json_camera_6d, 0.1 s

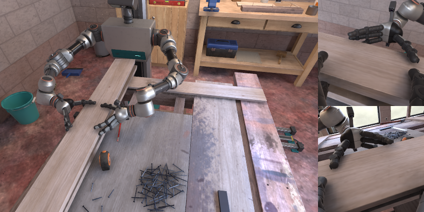R -380 43 964, 91 39 -10, -37 69 -62, 126, tips 0 -86 138, 23 94 136, 0 109 122, -23 90 138. L -291 54 952, -98 18 11, -6 -74 67, 126, tips 0 77 143, 23 -80 143, 0 -104 127, -23 -78 143. Base. Camera 765, 0 -74 -67
{"right": {"position": [-0.380, 0.043, 0.964], "rotation": [0.173, -0.607, -0.776, -0.368, 0.691, -0.622], "gripper": 0.126, "thumb": [0.000, -0.086, 0.138], "index": [0.023, 0.094, 0.136], "middle": [0.000, 0.109, 0.122], "ring": [-0.023, 0.090, 0.138]}, "left": {"position": [-0.291, 0.054, 0.952], "rotation": [-0.203, -0.653, -0.730, -0.061, -0.735, 0.675], "gripper": 0.126, "thumb": [0.000, 0.077, 0.143], "index": [0.023, -0.080, 0.143], "middle": [0.000, -0.104, 0.127], "ring": [-0.023, -0.078, 0.143]}, "base": [0.000, 0.000, 0.000]}

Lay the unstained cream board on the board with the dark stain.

{"right": {"position": [-0.368, 0.035, 0.962], "rotation": [0.196, -0.646, -0.738, -0.302, 0.676, -0.672], "gripper": 0.126, "thumb": [0.000, -0.103, 0.124], "index": [0.023, 0.103, 0.128], "middle": [0.000, 0.100, 0.130], "ring": [-0.023, 0.110, 0.121]}, "left": {"position": [-0.301, 0.044, 0.955], "rotation": [-0.211, -0.709, -0.673, 0.020, -0.691, 0.722], "gripper": 0.126, "thumb": [0.000, 0.096, 0.130], "index": [0.023, -0.096, 0.133], "middle": [0.000, -0.099, 0.131], "ring": [-0.023, -0.095, 0.133]}, "base": [0.000, 0.000, 0.000]}
